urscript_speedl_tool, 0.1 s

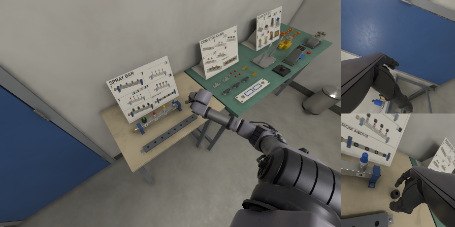R 143 734 566, 0 100 -1, -11 1 99, 26, tips 15 18 125, 23 75 126, 5 44 74, -11 40 66, -27 37 59. L -500 726 -164, -66 72 -18, 66 45 -61, 96, tips 15 12 123, 26 -105 124, 5 -106 125, -16 -106 122, -40 -102 103. Base. Head -53 56. Camera 1655, 0 83 56, 100 0 0

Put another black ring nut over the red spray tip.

speedl(in_tool([-0.012, 0.006, 0.032, 0.00, 0.00, 0.00]), a=5) # right
rq_move(186) # right
set_thumb([0.000, 0.000, 0.000]) # right
set_index([0.000, 0.000, 0.000]) # right
set_middle([0.000, 0.000, 0.000]) # right
set_ring([0.000, 0.000, 0.000]) # right
set_little([0.000, 0.000, 0.000]) # right
speedl(in_tool([0.000, 0.000, 0.000, 0.00, 0.00, 0.00]), a=5) # left
rq_move(0) # left
set_thumb([0.000, 0.000, 0.000]) # left
set_index([0.000, 0.000, 0.000]) # left
set_middle([0.000, 0.000, 0.000]) # left
set_ring([0.000, 0.000, 0.000]) # left
set_little([0.000, 0.000, 0.000]) # left
set_base([0.000, 0.000, 0.00])
set_head([0.00, 0.00])
